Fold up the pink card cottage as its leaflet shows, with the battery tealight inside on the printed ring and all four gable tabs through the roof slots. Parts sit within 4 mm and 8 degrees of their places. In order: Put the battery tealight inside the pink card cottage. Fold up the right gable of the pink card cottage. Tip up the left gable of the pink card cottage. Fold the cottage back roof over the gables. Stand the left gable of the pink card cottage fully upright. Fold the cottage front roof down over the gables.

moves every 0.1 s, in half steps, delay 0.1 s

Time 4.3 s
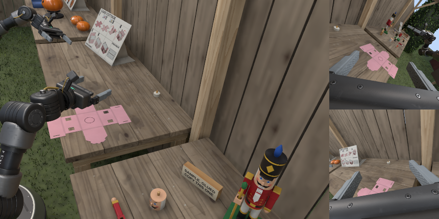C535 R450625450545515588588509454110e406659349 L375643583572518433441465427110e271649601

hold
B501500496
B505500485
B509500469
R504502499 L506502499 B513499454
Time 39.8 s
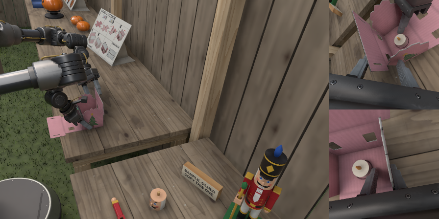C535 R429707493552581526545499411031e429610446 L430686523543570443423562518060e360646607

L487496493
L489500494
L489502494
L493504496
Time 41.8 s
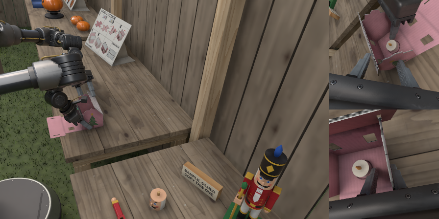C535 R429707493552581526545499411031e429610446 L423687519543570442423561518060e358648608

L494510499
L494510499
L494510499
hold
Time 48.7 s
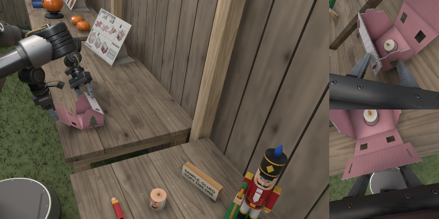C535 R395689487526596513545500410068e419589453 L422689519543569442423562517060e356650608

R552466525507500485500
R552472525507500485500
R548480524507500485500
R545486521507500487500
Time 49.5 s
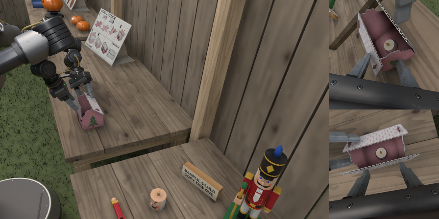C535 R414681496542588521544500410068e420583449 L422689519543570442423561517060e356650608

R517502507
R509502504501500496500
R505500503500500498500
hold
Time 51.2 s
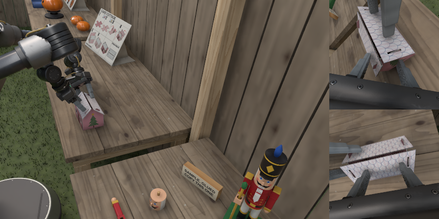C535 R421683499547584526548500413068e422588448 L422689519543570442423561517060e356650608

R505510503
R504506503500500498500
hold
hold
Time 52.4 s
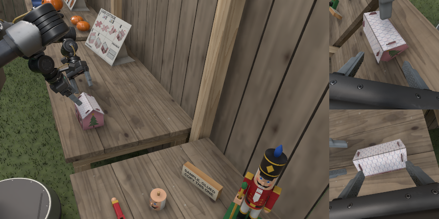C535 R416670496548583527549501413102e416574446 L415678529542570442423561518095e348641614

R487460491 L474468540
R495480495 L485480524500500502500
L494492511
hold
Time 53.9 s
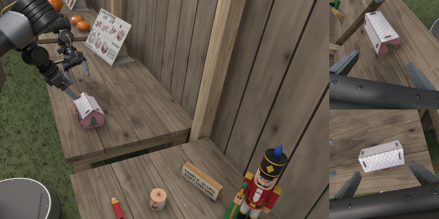C535 R413662495548583527549501413110e411565443 L409672537542570442423561518110e338635619

L500500500
hold
hold
hold
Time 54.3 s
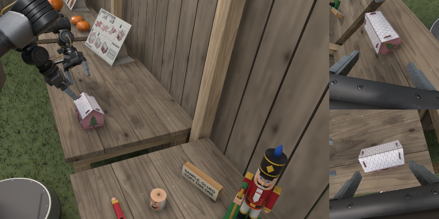C535 R413662495548583527549501413110e411565443 L409672537542570442423561518110e338635619

done
